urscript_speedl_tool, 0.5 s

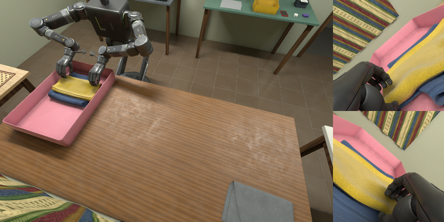R -696 817 870, -13 90 -41, -23 -43 -87, 36, tips 15 21 124, 21 72 125, 4 73 125, -12 73 121, -28 75 109. L -482 818 801, -13 90 -41, 33 43 84, 36, tips 15 -21 124, 21 -72 126, 4 -73 125, -12 -73 122, -28 -75 109. Base. Camera 870, 2 82 57, 100 -2 0

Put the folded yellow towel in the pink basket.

speedl(in_tool([0.001, -0.020, -0.013, 0.08, 0.00, -0.01]), a=5) # right
rq_move(158) # right
set_thumb([0.000, 0.000, 0.000]) # right
set_index([0.000, 0.000, 0.000]) # right
set_middle([0.000, 0.000, 0.000]) # right
set_ring([0.000, 0.000, 0.000]) # right
set_little([0.000, 0.000, 0.000]) # right
speedl(in_tool([0.001, 0.020, -0.012, -0.09, 0.01, 0.00]), a=5) # left
rq_move(158) # left
set_thumb([0.000, 0.000, 0.000]) # left
set_index([0.000, 0.000, 0.000]) # left
set_middle([0.000, 0.000, 0.000]) # left
set_ring([0.000, 0.000, 0.000]) # left
set_little([0.000, 0.000, 0.000]) # left
set_base([0.000, 0.000, 0.000])
